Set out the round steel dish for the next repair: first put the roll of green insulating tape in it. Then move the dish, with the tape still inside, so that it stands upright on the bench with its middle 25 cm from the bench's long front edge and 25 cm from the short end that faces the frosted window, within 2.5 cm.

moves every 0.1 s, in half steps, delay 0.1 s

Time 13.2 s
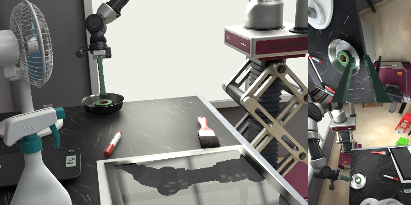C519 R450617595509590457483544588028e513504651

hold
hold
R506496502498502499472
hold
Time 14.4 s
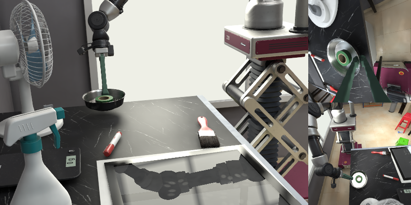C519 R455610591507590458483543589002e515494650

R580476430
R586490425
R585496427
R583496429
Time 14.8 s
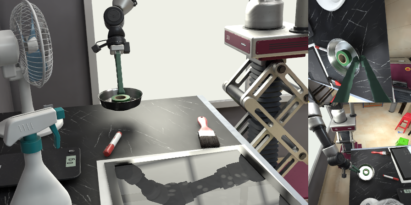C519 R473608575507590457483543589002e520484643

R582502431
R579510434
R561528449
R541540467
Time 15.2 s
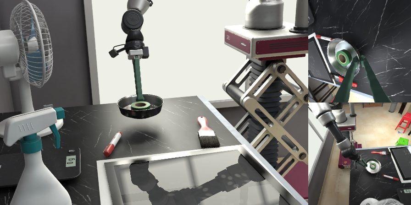C519 R488611561507590458483543589002e522482633

R524538485
R510524495
R504508499498500499500
hold
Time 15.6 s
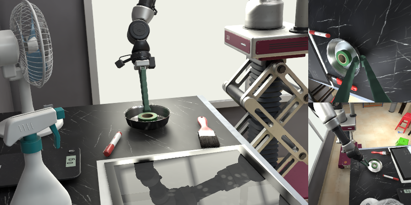C519 R491618559508590457483544588002e521487631

hold
R504500501500500500522
hold
hold
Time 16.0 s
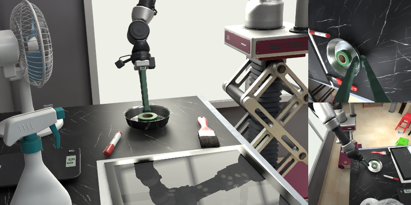C519 R491618559508590457483544588021e521487631

hold
R501494503
R501476511
R499454521500500500518
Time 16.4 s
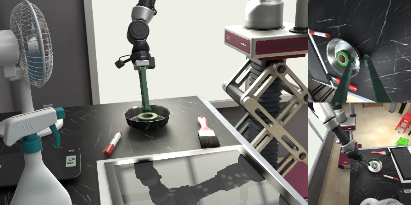C519 R491616560508590457483544588028e521486632

R497430533
R497416541500500500540
R496410543500500500534
R495412540500500500536
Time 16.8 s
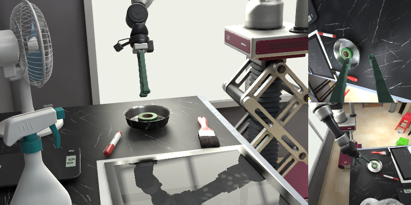C519 R489600568508590457483544588080e526472640

R496430532
R499450523
R500474513
hold
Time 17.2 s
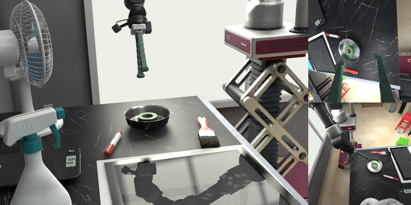C519 R488589573508590457483544588096e530464644

hold
hold
hold
hold
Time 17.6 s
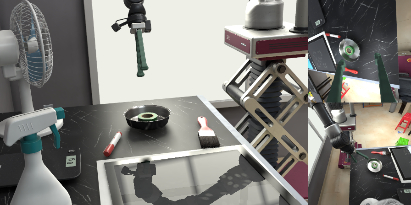C519 R488589573508590457483544588096e530464644

hold
hold
hold
hold
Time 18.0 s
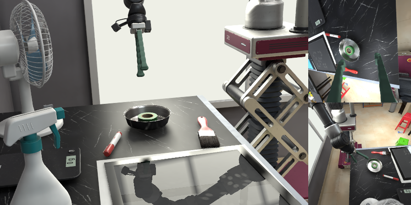C519 R488589573508590457483544588096e530464644

done
